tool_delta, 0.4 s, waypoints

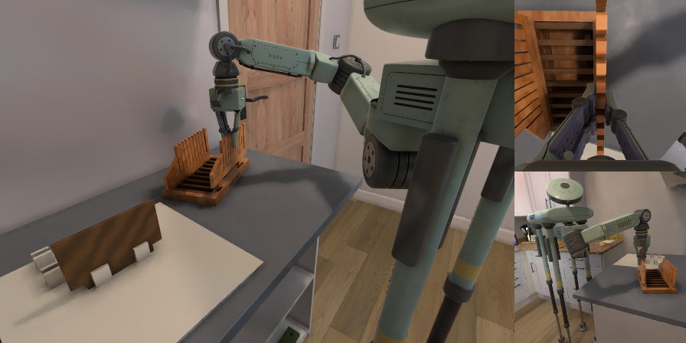R -82 248 742, 1 100 -1, 96 -1 -28, 9. Base. Camera 379, -1 42 91, 100 2 0

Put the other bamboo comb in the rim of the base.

R499498507500500501491 B500500500
